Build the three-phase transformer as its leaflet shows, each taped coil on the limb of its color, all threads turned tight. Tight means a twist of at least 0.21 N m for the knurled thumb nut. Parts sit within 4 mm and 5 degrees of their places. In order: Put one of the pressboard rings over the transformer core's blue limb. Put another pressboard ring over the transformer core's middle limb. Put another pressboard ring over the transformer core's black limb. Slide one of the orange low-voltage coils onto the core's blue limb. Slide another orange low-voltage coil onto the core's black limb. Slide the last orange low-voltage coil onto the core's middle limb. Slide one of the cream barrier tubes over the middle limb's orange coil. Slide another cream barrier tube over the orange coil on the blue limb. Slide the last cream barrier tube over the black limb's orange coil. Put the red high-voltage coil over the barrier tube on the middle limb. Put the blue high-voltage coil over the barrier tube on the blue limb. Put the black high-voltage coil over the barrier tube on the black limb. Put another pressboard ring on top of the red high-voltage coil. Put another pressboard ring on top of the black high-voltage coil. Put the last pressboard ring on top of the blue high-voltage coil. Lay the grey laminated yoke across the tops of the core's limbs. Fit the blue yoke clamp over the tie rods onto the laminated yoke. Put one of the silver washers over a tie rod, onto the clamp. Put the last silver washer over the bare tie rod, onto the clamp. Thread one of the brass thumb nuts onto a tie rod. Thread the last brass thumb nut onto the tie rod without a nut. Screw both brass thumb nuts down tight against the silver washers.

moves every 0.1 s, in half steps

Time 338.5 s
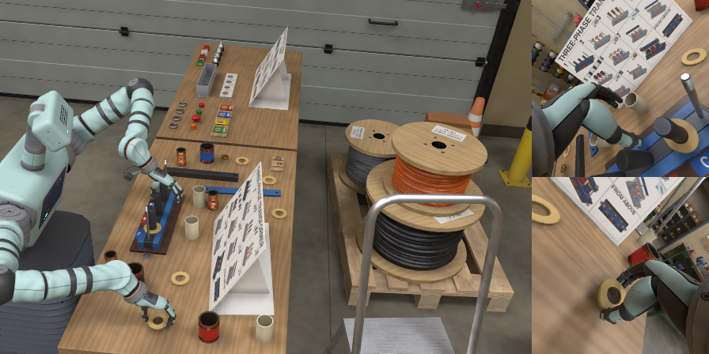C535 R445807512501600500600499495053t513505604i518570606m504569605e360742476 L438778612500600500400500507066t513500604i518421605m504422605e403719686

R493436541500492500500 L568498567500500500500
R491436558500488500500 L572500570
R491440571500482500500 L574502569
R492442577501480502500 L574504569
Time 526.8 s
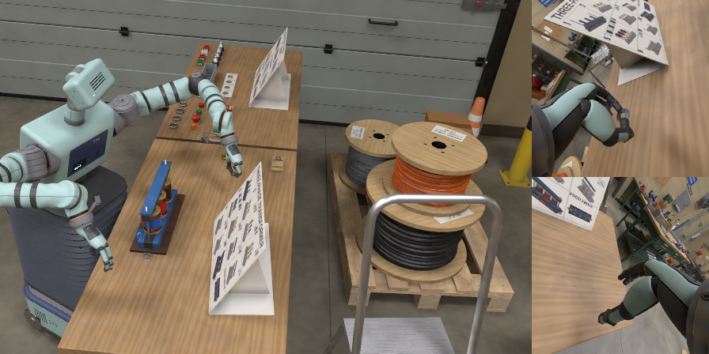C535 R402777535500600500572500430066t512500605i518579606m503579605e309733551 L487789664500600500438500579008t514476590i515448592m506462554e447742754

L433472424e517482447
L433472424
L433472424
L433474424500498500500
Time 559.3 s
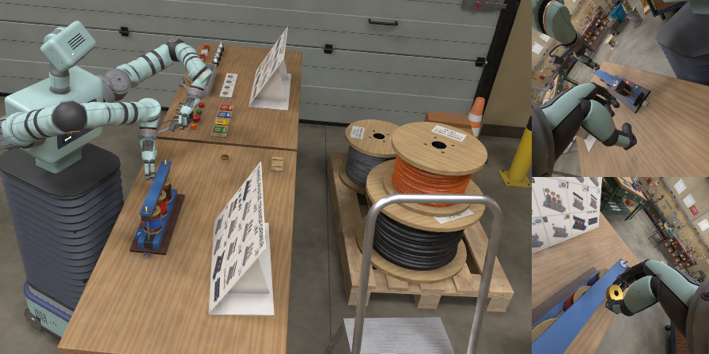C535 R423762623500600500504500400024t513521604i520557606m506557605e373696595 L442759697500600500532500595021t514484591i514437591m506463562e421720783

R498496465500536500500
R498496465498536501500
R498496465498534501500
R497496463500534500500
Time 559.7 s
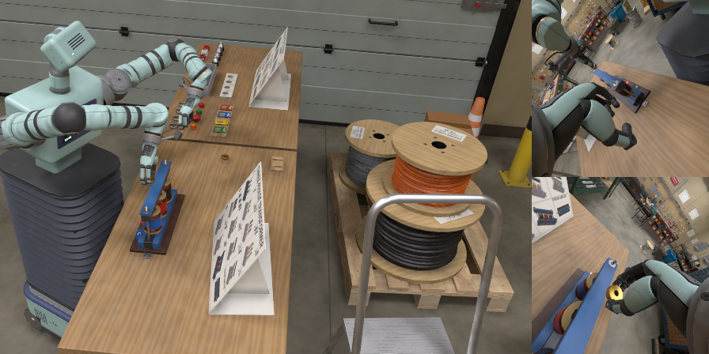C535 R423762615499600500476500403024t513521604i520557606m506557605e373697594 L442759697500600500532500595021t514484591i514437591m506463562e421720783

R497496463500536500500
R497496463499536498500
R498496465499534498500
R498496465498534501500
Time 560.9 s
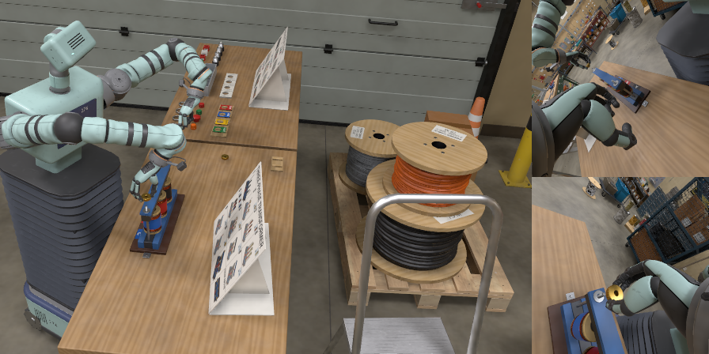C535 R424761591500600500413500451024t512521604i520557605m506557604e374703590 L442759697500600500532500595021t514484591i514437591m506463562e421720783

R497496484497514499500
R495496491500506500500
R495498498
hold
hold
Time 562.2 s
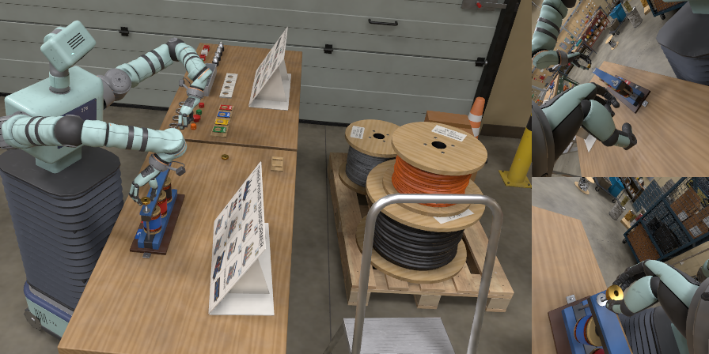C535 R424764589500600500411499455024t512521604i520557605m506557604e375705589 L442759697500600500532500595021t514484591i514437591m506463562e421720783

R497512499
R496510499
R496508499
R496510499
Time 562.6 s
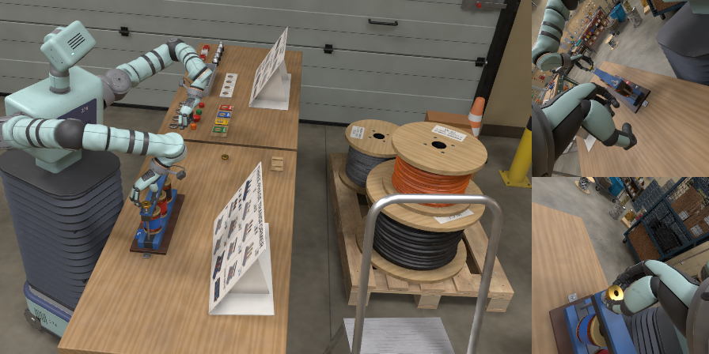C535 R424767589500600500411500455024t512521604i520557605m506557604e375707589 L442759697500600500532500595021t514484591i514437591m506463562e421719783

R496514499
R496510499
hold
Rt502510498m499496499
hold
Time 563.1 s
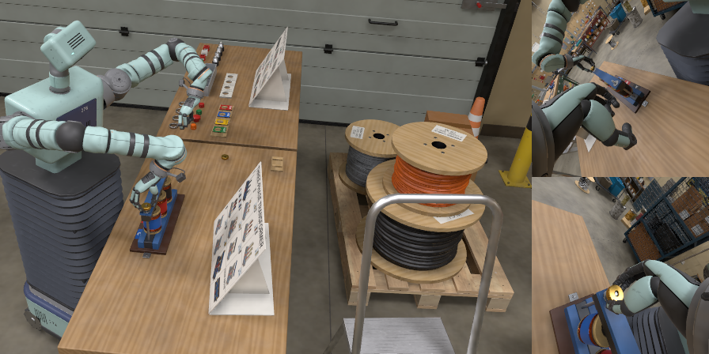C535 R424769590500600500411500455024t512521604i520556605m505557604e375708588 L442759697500600500532500595021t514484591i514437591m506463562e421720783

hold
Lt500502503i500497505m499500504
Lt500508510i501489512m499496520
Lt501518513i502480512m499476537
Lt500523508i503479506m498456536
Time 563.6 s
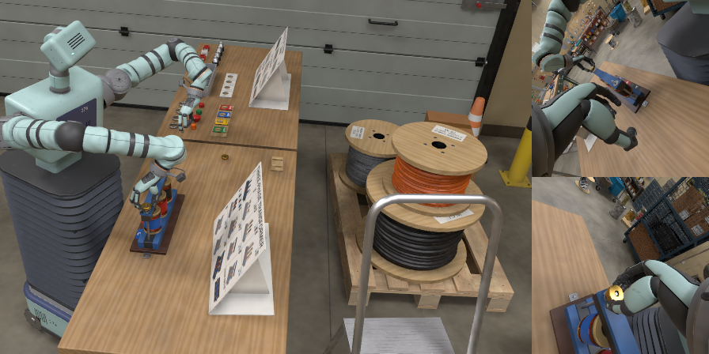C535 R424769590500600500411500455023t512521604i520556605m505557604e375708588 L442759697500600500532500595039t514493601i514424603m504459584e421720783

Lt500517503i505489502m499455521
Lt499508500m502469506
Lt499504499i503498500m502485500
hold
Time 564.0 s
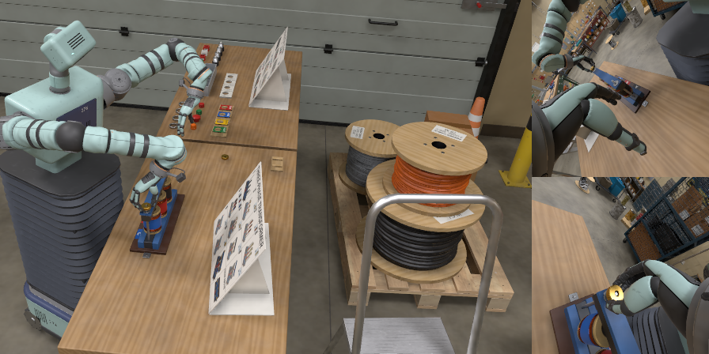C535 R424769590500600500411500455023t512521604i520556605m505557604e375708588 L442759697500600500532500595081t513509604i519413605m504414606e421720783

L501500502t499497501i501503501m501502500
L510512511500494500500t500491501i501509501m501509500
L521526522500488500500t500486501i500512500m500511500
L534542535500484500500t500487500i500508499m500511500
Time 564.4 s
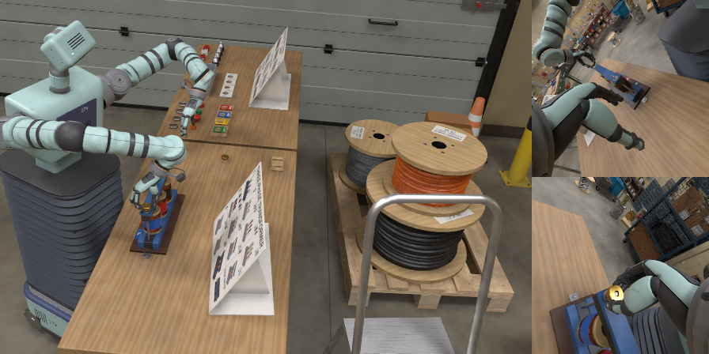C535 R424769590500600500411500455023t512521604i520556605m505557604e375708588 L445763699499600500528500596069t513501605i520421607m506419605e419719785

L543554544500480500500t500489500i500504498m500512500
L549560548500478500500t500495500i500506499m500511500
L552562551502476499500t500494500i500504500m500505500
L552562551501476497500i500505500m500504500
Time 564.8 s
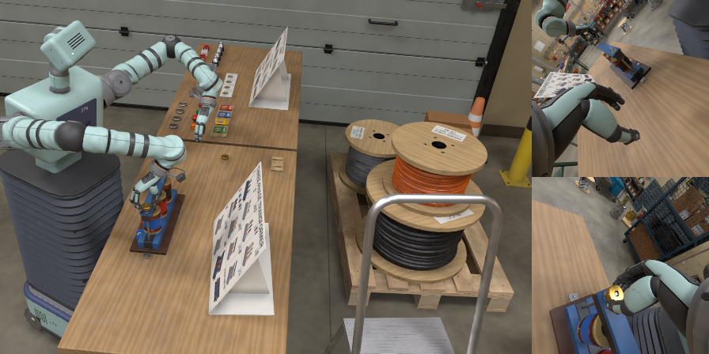C535 R424769590500600500411500455023t512521604i520556605m505557604e375708588 L457777710498600499512501599049t513491605i520429605m505431606e416718787

L552562551501476497500t500499500i500501500m500501500
L552564551501476497500t500495500i500503500m500504499
L552564550501476497500t500501500i500501500m500501500
L548556545502478499500t500496500i500503500m500503500
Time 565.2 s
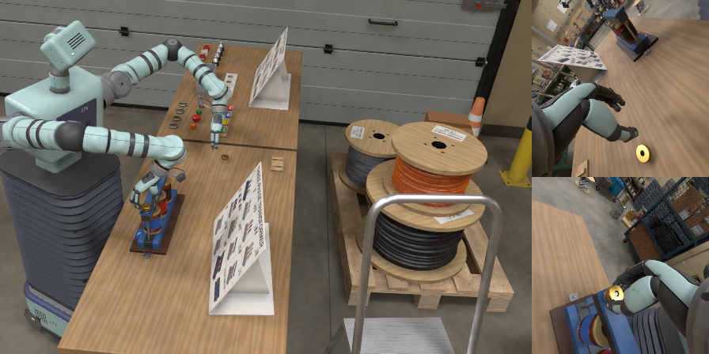C535 R424769590500600500411500455023t512521604i520556605m505557604e375708588 L469792722499600500493500600042t513488605i520432605m505434605e416723788

Rm501497500 L541548536500480500500t500501500i500502500m500499500
L529536528501484497500
L520524520501490497500t500501500
L510512509
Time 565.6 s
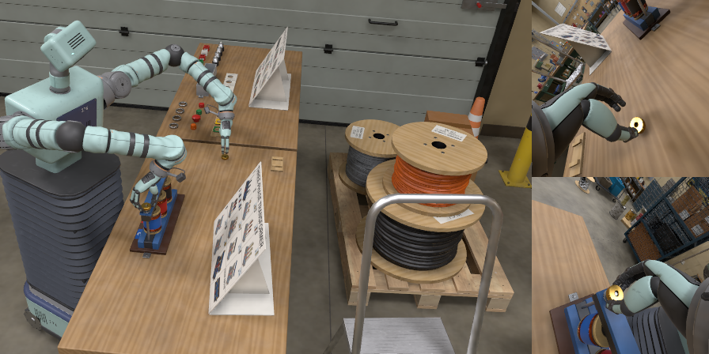C535 R424769590500600500411500455024t512521604i520556605m506557605e375708588 L476801729499600500482500598042t513488605i520434605m505433605e418728788

hold
hold
L497494499500498500500
hold
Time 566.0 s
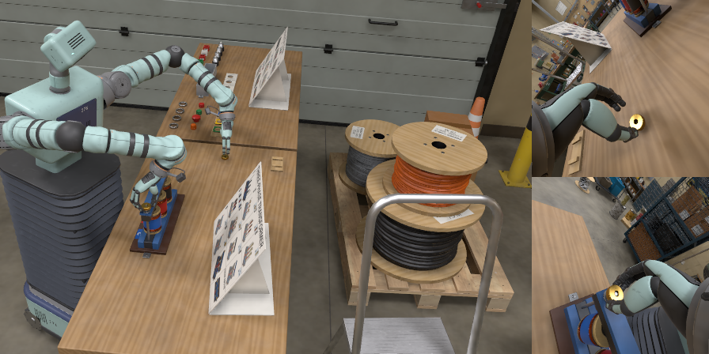C535 R424769590500600500411500455024t512521604i520556605m506557605e375708588 L477801729499600500481500598042t513488605i520434605m505433605e418729788

L497498499
L497510499e505506496
L497520499
L497526499
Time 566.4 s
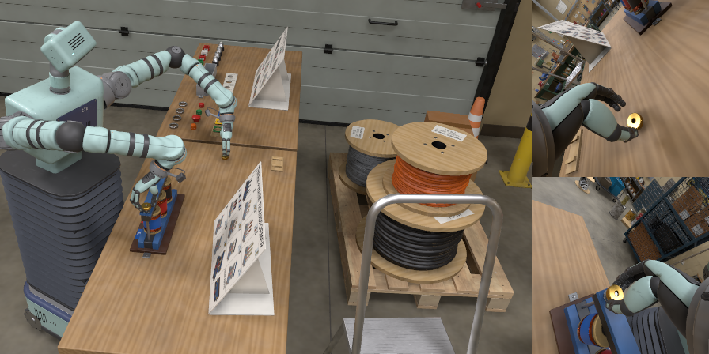C535 R424769590500600500411500455024t512521604i520556605m506557605e375709588 L477804729499600499481500598042t513488605i520434605m505433605e419730787

L497530499
L497524499
L497514499
L497506499
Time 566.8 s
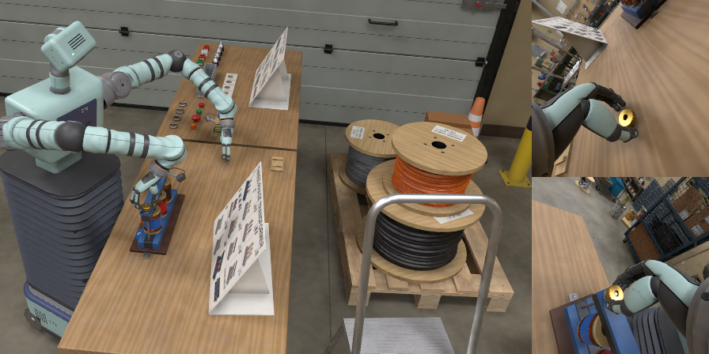C535 R424769590500600500411500455024t512521604i520556605m506557605e375708588 L477810729499600499481500598042t513488605i520434605m505433605e420734787

hold
hold
hold
Lt500494500i500506500m500505500
Lt500489500i500511500m500511500
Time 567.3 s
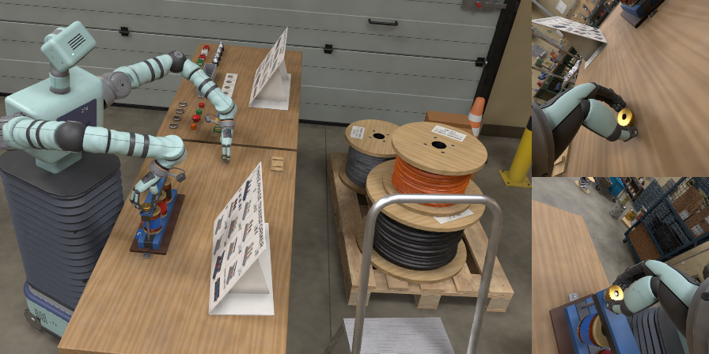C535 R424769590500600500411500455024t512521604i520556605m506557605e375708588 L477811729499600500481500598036t513485605i520437605m505436605e420734787

Lt500488500i500512500m500512500
Lt500496500i500503500m500503500
Lt500496499i500501499m500500499
Lt501492497i499503498m500501498
Lt501491498m500503499
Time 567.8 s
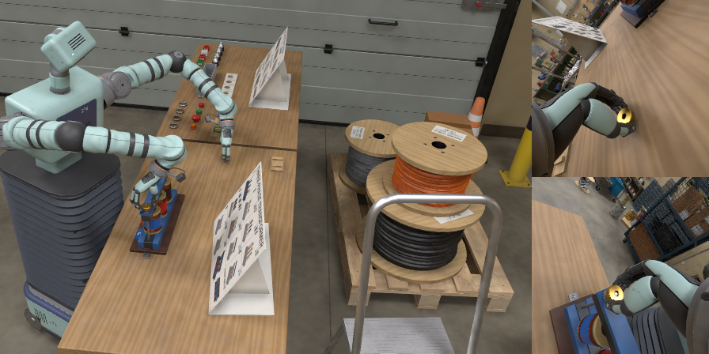C535 R424769590500600500411500455024t512521604i520556605m506557605e375708588 L477811729499600500481500598025t513479604i520442605m505442605e420734787

Lt501491498i499506499m500505499
hold
Lt500492498
hold
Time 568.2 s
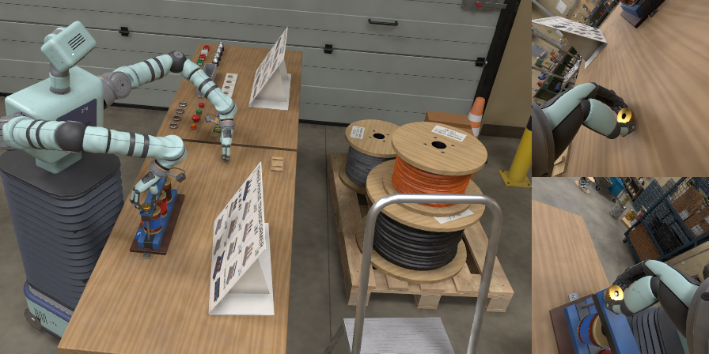C535 R424769590500600500411500455024t512521604i520556605m506557605e375708588 L477811729499600500481500598024t513479604i520442605m505442605e420734787

hold
hold
hold
L495484498
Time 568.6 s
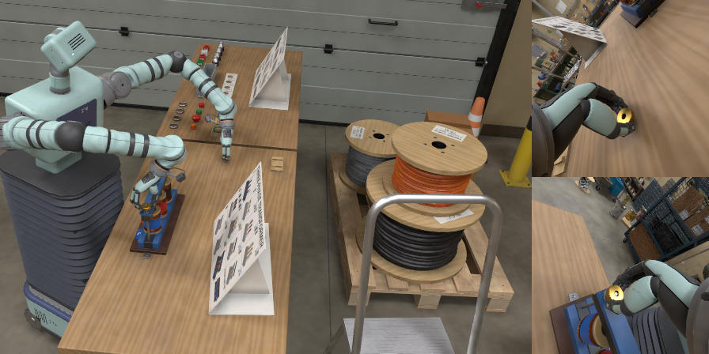C535 R424769590500600500411500455024t512521604i520556605m506557605e375708588 L477810729499600500481500598024t513479604i520443605m505443605e420734787

L494464494500498500500
L485450482500494500500
L475446466500490500500
L465446451500486500500
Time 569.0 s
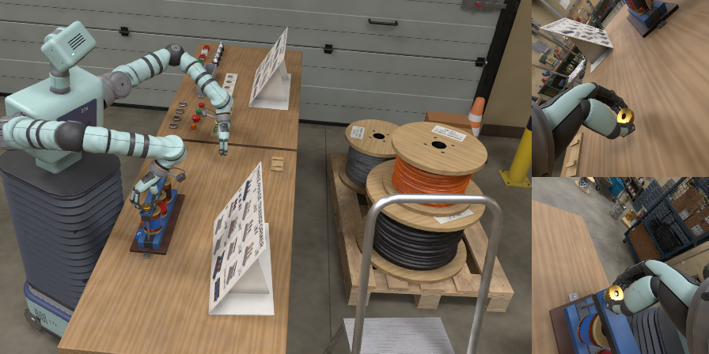C535 R424769590500600500411500455024t512521604i520556605m506557605e375708588 L473800724499600500475500597024t513479604i520443605m505443605e418727788

L454450438500482500500
L449452429500478500500
L448452427498476501500
L448450425498478501500
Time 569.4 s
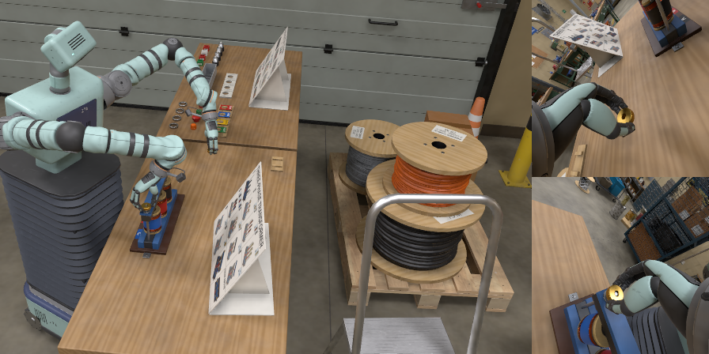C535 R424769590500600500411500455024t512521604i520556605m506557605e375708588 L463790708500600500459500591024t513479604i520443605m505443605e417721787

L448450425500478500500
L450452426500476500500
L450452426498476501500
L448452427499478503500
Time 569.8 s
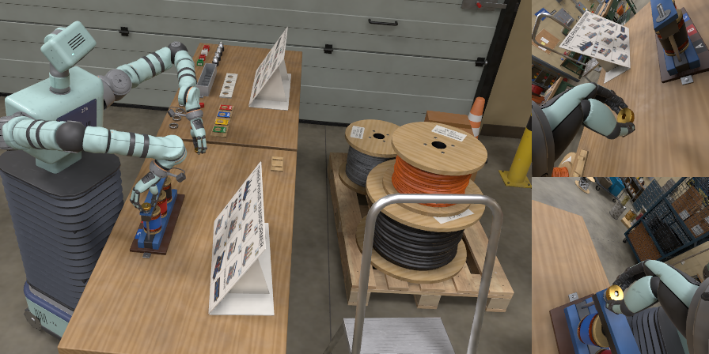C535 R424769590500600500411500455024t512521604i520556605m506557605e375708588 L452780692500600500444500583024t513479604i520443605m505443605e422723784

L448452425499478503500e555526446
L448452425498476501500
L448452427500476500500
L448454427500478500500
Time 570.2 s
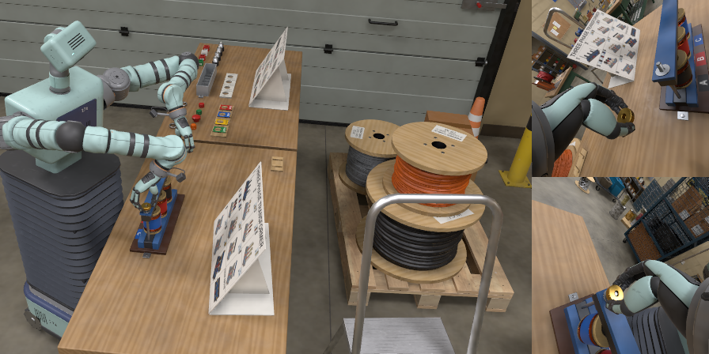C535 R424769590500600500411500455024t512521604i520556605m506557605e375708588 L441770675499600499430500572024t513479604i520443605m505443605e435728769

L448454425500478500500
L450458431500478500500
Rt503510498m499496498 L456466437500480500500
L462476448500484500500
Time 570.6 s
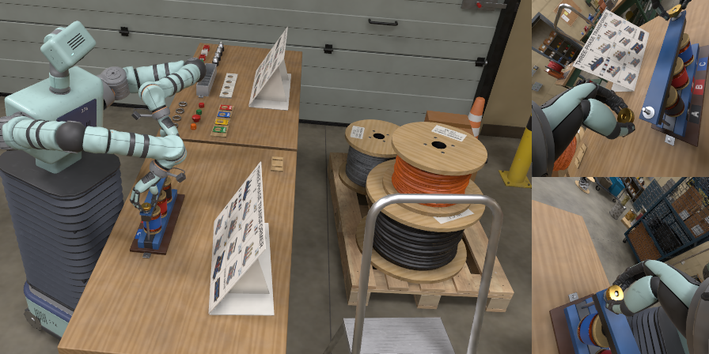C535 R424769590500600500411500455024t513521604i520556605m505556605e375708588 L432762661500600500420500560024t513479604i520443605m505443605e444723745

L471484461500488500500
L480490475500492500500
hold
hold
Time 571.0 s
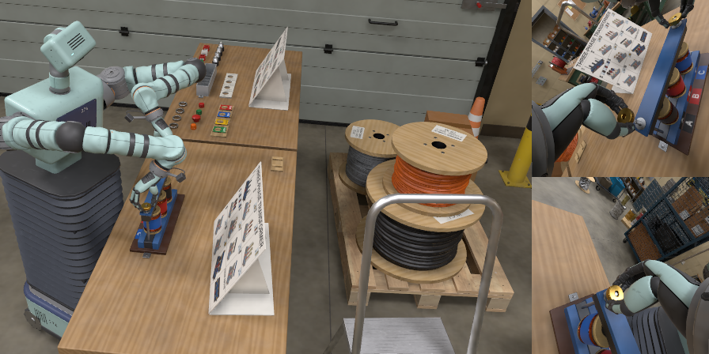C535 R424769590500600500411500455023t513520604i520556605m505556604e375708588 L429761656500600500417500556024t513479604i520443605m505443605e445719735

hold
L497510499
L496522499
L496520499
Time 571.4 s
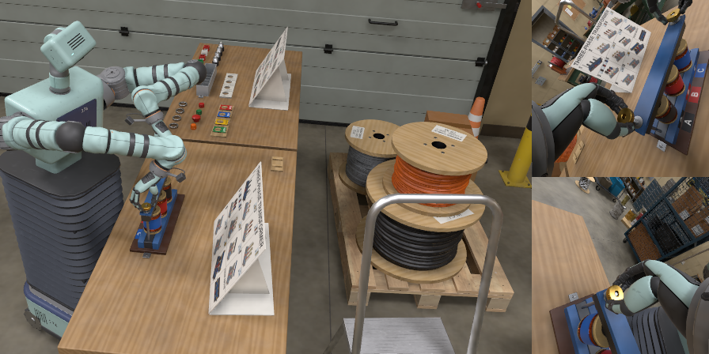C535 R424769590500600500411500455023t513520604i520556605m505556604e375708588 L429764656500600500417500556024t513479604i520443605m505443605e445721735

L497512499
L498508501
L498508501
L497512499
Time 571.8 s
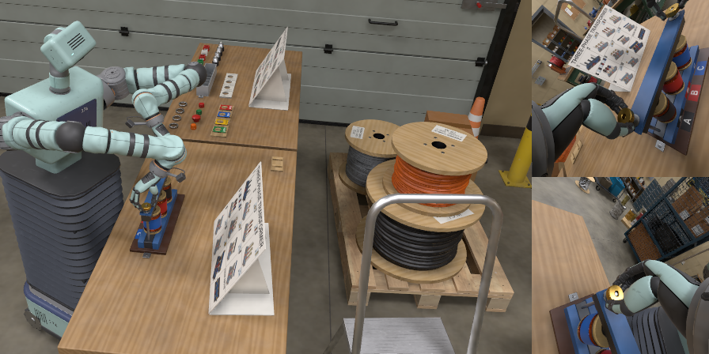C535 R424769590500600500411500455023t513520604i520556605m505556604e375708588 L429767656500600500417500556024t513479604i520443605m505443605e446723735

L497514499
hold
Rt501510498m500497500 L496500499
hold
hold
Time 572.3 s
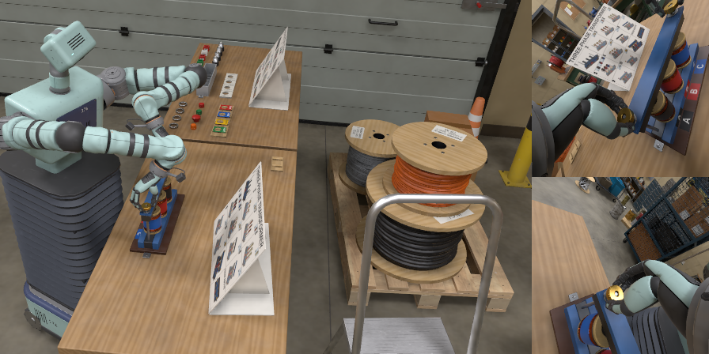C535 R424769590500600500411500455024t512520604i520556605m505557605e375708588 L429769656500600500417500556024t513479604i520443605m505443605e446724735

R496498499500524500500t502512497i499494498m500496498 L498496501500514500500t501489498i499506499
R496498499500550500500t502516496i499492498m500494498 L497496499500532500500t502485496i499508498m500506498
R496498501500574500500t503517496 L497498499500548500500t502484496i499509498
R496498501499594498500 L497498499500560500500m500507498
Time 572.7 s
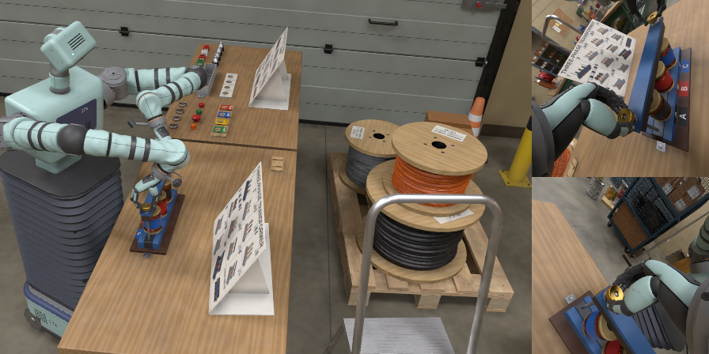C535 R424769590500600500402500480023t512521604i520556605m505556605e376712588 L429769656500600500428500569023t513479604i520443605m505443605e446729741

R496500499501602497500m500494498 L497498499500564500500t501483496
R496500499502602499500 L497496499499566498500e492542537
R494500500500602500500 L497498499500568500500
R494500500500604500500 L497498499500566500500
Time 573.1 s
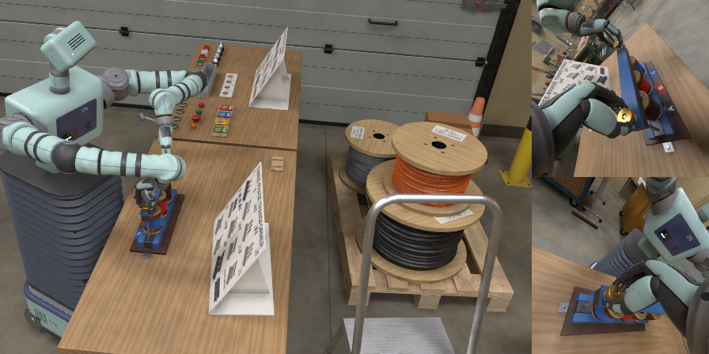C535 R424769590500600499422501562023t513521605i520556605m505556605e372722578 L429769656500600500476500597023t514479605i520443605m505443605e444737749

R496500499502604499500 L497498499500566500500
R496500499502604499500e438580439 L497498499500566500500
R496500499502604499500 L497498499500566500500
R496500499501604497500 L497498499500568500500
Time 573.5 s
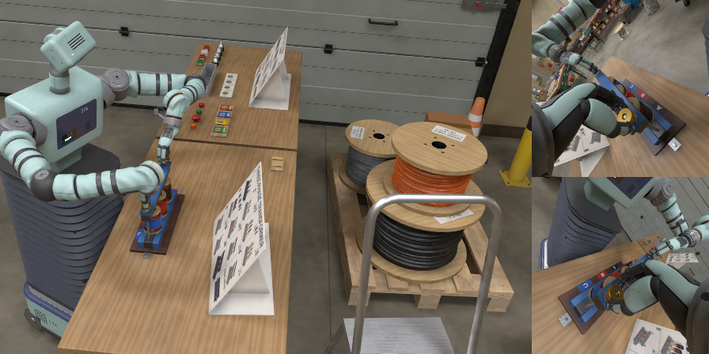C535 R424769590499600499480501598023t512521605i520556605m505556605e358738564 L429769656499600500519500598023t514479605i520444605m505444605e444742749

R496500499501604497500 L496498499500568500500
R496500499501604497500e436566476 L496498499500566500500
R496498499501604497500 L497498499502566499500t499483495
R496498499501604497500 L497498499501568497500
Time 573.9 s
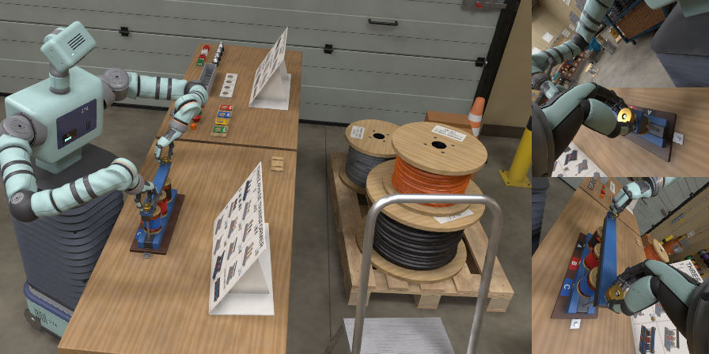C535 R424769589499600499565501576022t511522604i520557605m505557605e344751558 L429769656499600500570501572023t514479605i520443605m506444605e445745741

R496500501501604497500i498491497m500493497e468530494 L496498499501568497500
R496498501501596497500 L496498499502562499500
R498498501501558497500 L497498499502538499500
hold
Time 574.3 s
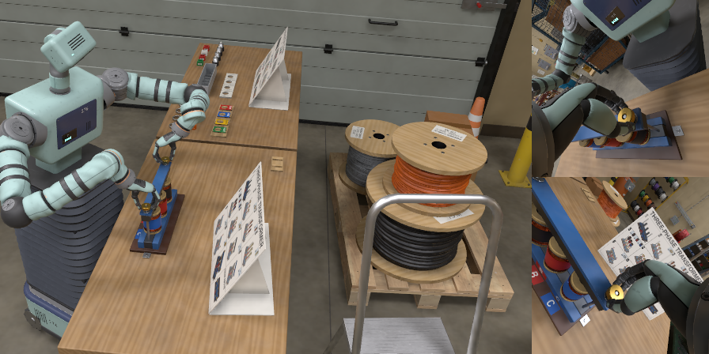C535 R424769589500600501598500521022t512522605i520557605m505557605e339755557 L429769656499600500593501537023t514479605i520443605m506444605e446744732

R496498501
R496498501498500501500
hold
hold
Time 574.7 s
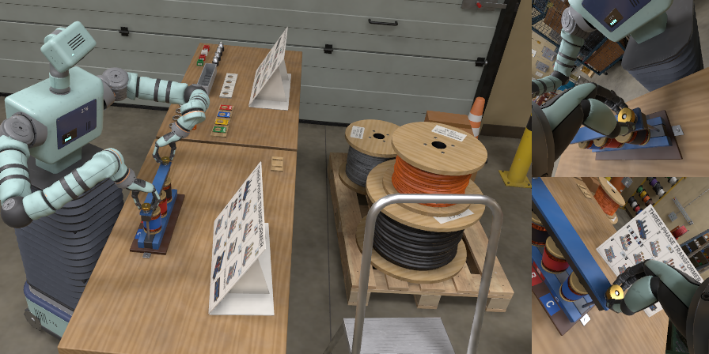C535 R424769589500600500598500520023t512522604i520557605m505557605e339754557 L429769656499600500593501537023t514479605i520443605m506444605e446744731

R497498499500492500500t502511497i499492498m500494498 L496498501499494498500t499487496i499507498m500505498
R497498499500478500500t501504499i500497499m500498499 L496498501501480497500t500496499i500502499m500502499
R498498501500446500500t500499500i500501500m500501500 L497498499502444499500t500501500i500499500m500499500
R498500501500414500500t499499500i500501500 L497498499502410499500t501501500i500498500m500499500e492510560
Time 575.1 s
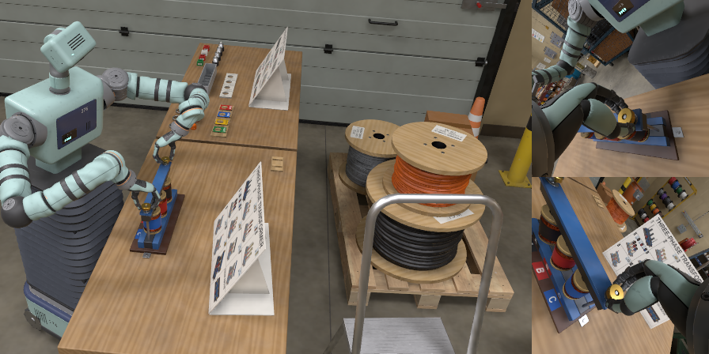C535 R424769589499600500594501533024t513522605i520558605m505558605e340754557 L429769656500600500587500549024t513480605i520443605m506443605e446744736

R498498501499402498500t499498500i500501500m500502500 L499498503500398500500t501501500i500498500m500498500
R498496501499400498500t499498500i500502500m500502500 L497498503498394501500t501501500i500497500m500497500
R498496501500398500500t500497500i500503500m500503500 L497496503499394498500t501503500i500496500m500496500
R498496501500398500500 L496496501499394498500t500502500e497464522
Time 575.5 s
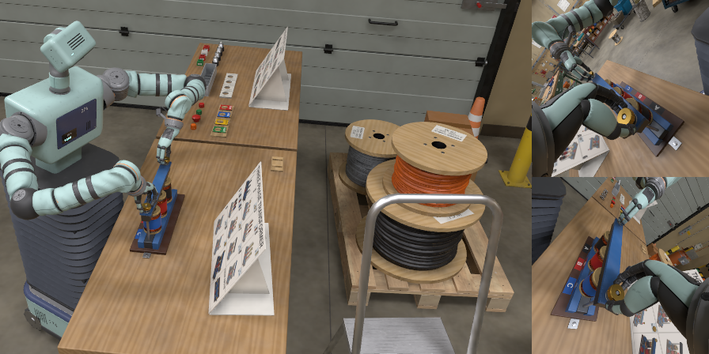C535 R424770589499600500537500593030t512519605i520561605m505561605e349746559 L429769656500600501517499598031t513483605i520439605m506440605e444740749

R498496501500398500500t500497500i500501500 L498498501499394498500
R498496501500398500500 L498498501499394498500
R498496501499398498500t500499500 L498496501497394499500
R498496501497398499500m501500500 L498494501499394498500
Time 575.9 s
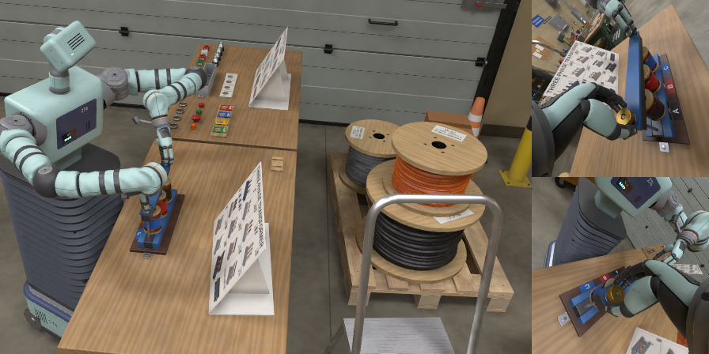C535 R424770589500600501470499595033t512516605i520562605m505562605e364731569 L429770656499600500448499586033t513484605i520438605m506438605e445731743

R498496501497398499500 L498494501501394497500t499500500
R496496501497400499500 L498494501501396497500
R496496501496418499500 L498494501501414497500
R496498501496436499500 L497494499503434497500
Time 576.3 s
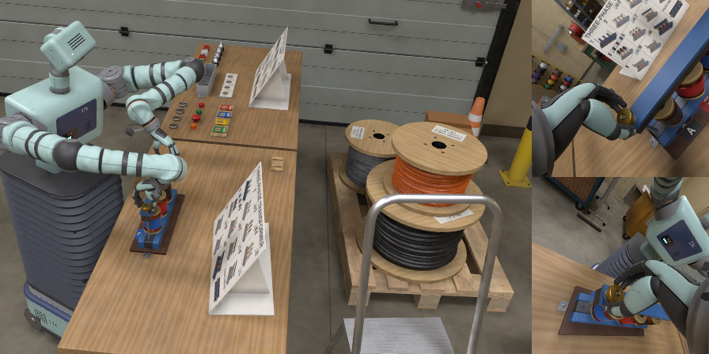C535 R424769589500600501410500543033t512516605i520562605m506562605e375718583 L429769656499600499402499518034t513484605i520438605m506438605e444712724

R494498502498444501500 L494496500504444499500e446382432
R494498502498452501500 L496496501501452497500e415350435
R494498500498474501500 L501490502501472497500e438406463
L500490500
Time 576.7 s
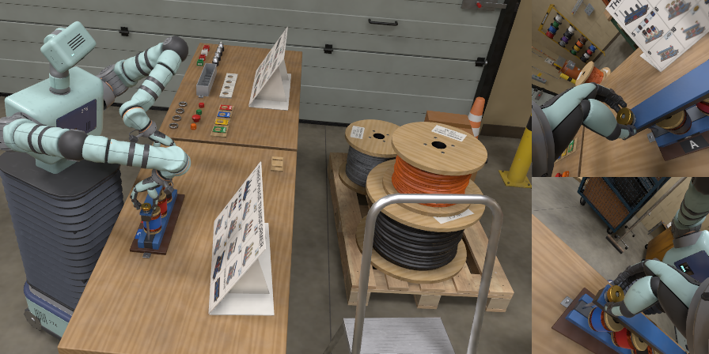C535 R424770589500600500401500512033t512516605i520562605m506562605e377714587 L428770656500600499401500485034t512484605i520438605m506438605e431688712

L501496502500500500500
hold
R499496503499500498500
R496496501
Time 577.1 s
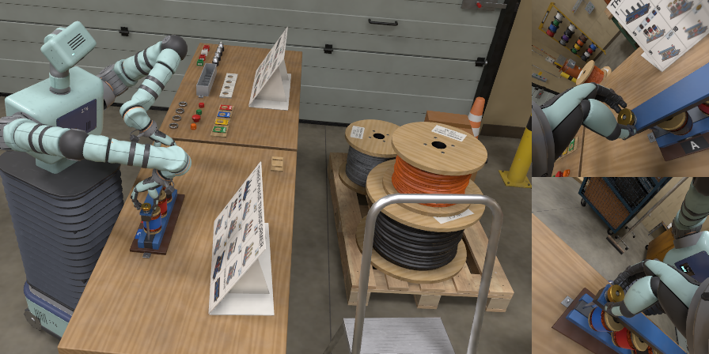C535 R424770589500600500401500512033t512516605i520562605m506562605e377714587 L429769656500600500401500484034t512484605i520438605m506438605e430688712

hold
hold
hold
R497498503
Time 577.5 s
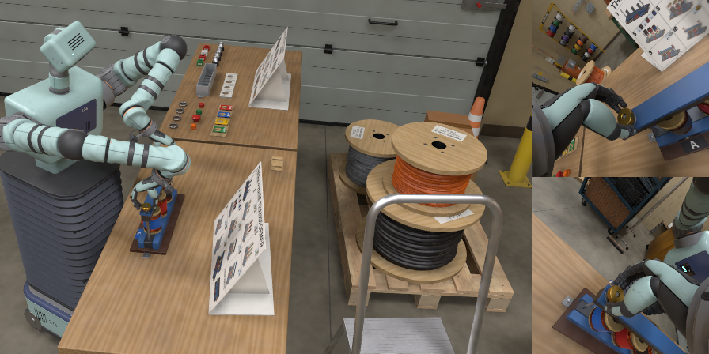C535 R424770589500600500401500512033t512516605i520562605m506562605e377714587 L429769656500600500401500484034t512484605i520438605m506438605e430688712

R498498505 L499498503
L499498503
hold
hold
R494498502t500504500i500496500m500497501 Lt500495500i500504500m500504500
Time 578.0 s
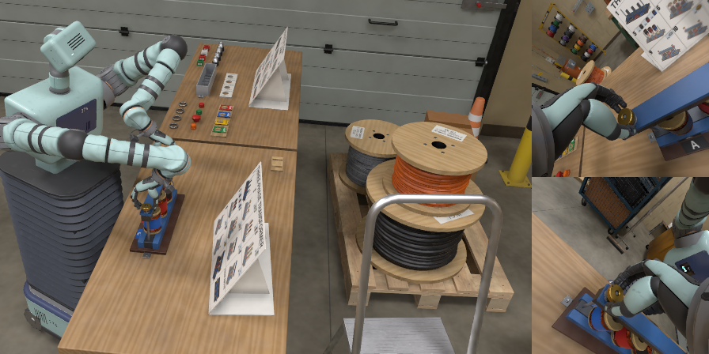C535 R424770590500600500401500512033t512516605i520562605m506562605e377714587 L429769656500600500401500484033t512484605i520438605m506438605e431688712

R494498502500502500500t500510500i500490500m500491501 L498496501500502500500t500493500i500510500m500509500
R495496504500506500500t500503500i500499500m500499500 L498496501500506500500i500506500m500505500
R497496503500514500500t501507498i499498499m500498498 L498498501500514500500t500499500i499506500
R496498501500548500500t501513496i499496498m499497497 L498498501500550500500t501492498i499503499m500502499
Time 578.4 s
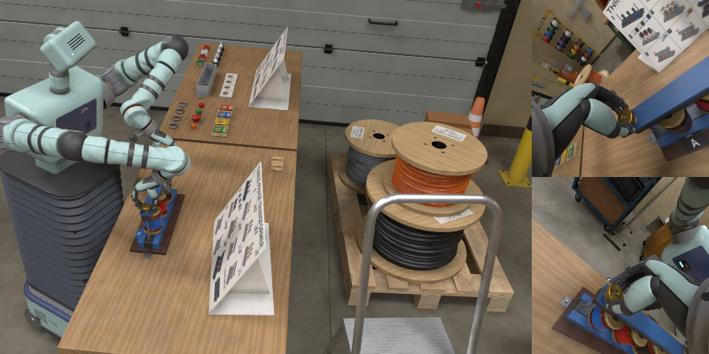C535 R424769590500600500402500522025t512521604i520558605m506558604e376715587 L429769656500600500400500495025t513481605i520444606m506443605e431689713

R494498502500582500500t501516495i499493498m499494498 L496498501500588500500t501486496i499505498m499505498
R494498502500598500500t502515496 L496498501498602501500t501481494i499508497m499508497
R494498502500602500500t503516496i499493498m500495499 L499498503498606501500
R494498502502602499500 L499498503498608501500t500483495
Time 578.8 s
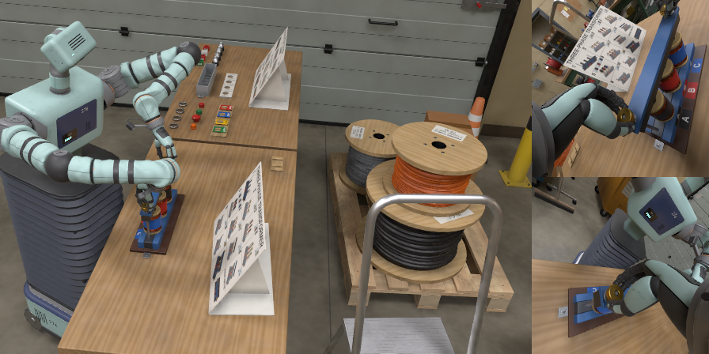C535 R424770590500600499435501576023t511521604i520557605m505556604e369725575 L429769656499600500419499559022t514479604i520444605m505444605e440703735

R494498502502602499500e435558436 L499498503498606501500
R494498502502600499500 L499498503500604500500
R494498502502598499500 L499498503498604501500
R494496502502598499500 L498498501496602501500
